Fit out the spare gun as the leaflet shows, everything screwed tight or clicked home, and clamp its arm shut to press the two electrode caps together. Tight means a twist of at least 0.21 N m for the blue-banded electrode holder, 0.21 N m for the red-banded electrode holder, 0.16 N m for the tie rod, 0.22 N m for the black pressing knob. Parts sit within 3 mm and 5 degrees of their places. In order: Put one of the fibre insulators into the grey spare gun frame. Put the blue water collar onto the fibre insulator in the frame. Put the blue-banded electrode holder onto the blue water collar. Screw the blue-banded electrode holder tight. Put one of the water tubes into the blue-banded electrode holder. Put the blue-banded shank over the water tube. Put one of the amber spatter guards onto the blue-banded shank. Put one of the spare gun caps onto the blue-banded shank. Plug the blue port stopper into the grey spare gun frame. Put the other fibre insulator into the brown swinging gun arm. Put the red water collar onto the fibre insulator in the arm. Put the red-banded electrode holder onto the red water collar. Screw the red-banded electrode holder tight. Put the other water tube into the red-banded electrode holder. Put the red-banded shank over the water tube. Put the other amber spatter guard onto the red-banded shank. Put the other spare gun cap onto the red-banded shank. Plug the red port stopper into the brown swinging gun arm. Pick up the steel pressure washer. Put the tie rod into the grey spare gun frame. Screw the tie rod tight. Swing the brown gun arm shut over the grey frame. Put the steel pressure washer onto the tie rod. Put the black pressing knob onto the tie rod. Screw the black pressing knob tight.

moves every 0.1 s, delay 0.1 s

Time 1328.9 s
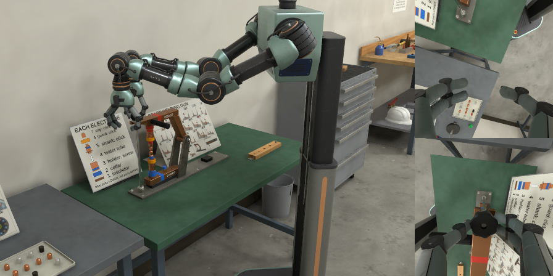C521 R425639690500600500429500570038t500472645i512526646m488527646e503594708 L427628617500600500590499456049t500533629i512468630m488468630e504590616

R502499500500559500500
R502498500500558500500
R502499500500559500500
R502499500500559500500
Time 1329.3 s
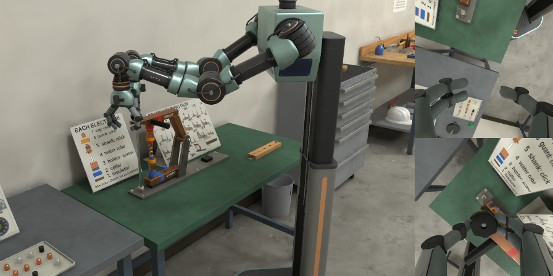C521 R425639690500600500506500600038t500472645i512526646m488526646e503594708 L427628617500600500590499456049t500533629i512468630m488468630e504590616

R502498500500558500500
R502499500500559500500
R502499500500558500500
R502498500500548500500
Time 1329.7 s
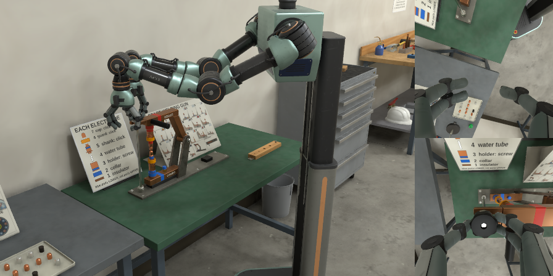C521 R425639690500600500578500562038t500472645i512526646m488526646e503594708 L427628617500600500590499456049t500533629i512468630m488468630e504590616

R502498500500526500500
hold
R502498500500501501500
hold
